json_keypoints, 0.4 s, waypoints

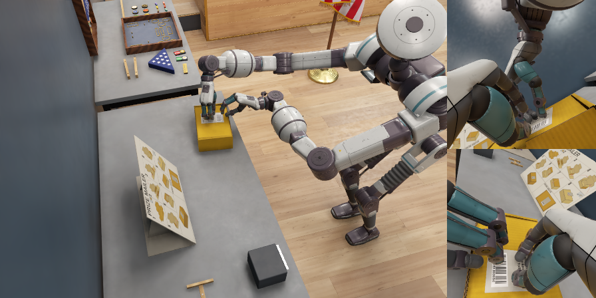R 864 -330 105, -9 9 -99, 55 84 2, 15, tips 22 40 153, 30 76 154, 6 75 154. L 795 -314 121, 79 -8 -61, -61 6 -79, 18, tips 21 -39 153, 29 -77 154, 6 -77 154. Base. Camera 1150 1023 1303, -17 -67 -72, -96 27 -2
{"right": {"points": [875.4, -340.8, 224.4, 854.9, -345.0, 105.0, 874.0, -315.7, 105.8], "thumb": [21.8, 40.0, 153.2], "index": [29.6, 75.8, 154.4], "middle": [6.0, 75.0, 153.6]}, "left": {"points": [700.1, -304.8, 194.0, 783.1, -313.0, 105.7, 806.2, -315.2, 135.7], "thumb": [20.9, -38.9, 153.1], "index": [29.4, -77.1, 154.4], "middle": [6.0, -77.3, 154.5]}, "base": [0.0, 0.0, 0.000]}

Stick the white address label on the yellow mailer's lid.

{"right": {"points": [878.3, -340.8, 214.9, 853.8, -347.7, 95.9, 875.9, -313.8, 96.3], "thumb": [21.9, 39.5, 153.1], "index": [29.6, 75.8, 154.2], "middle": [5.4, 86.5, 159.1]}, "left": {"points": [644.9, -266.0, 217.2, 713.5, -272.9, 112.8, 758.9, -277.3, 166.9], "thumb": [21.3, -21.4, 153.1], "index": [29.4, -94.9, 154.4], "middle": [6.0, -94.9, 154.5]}, "base": [0.1, 0.1, 0.000]}
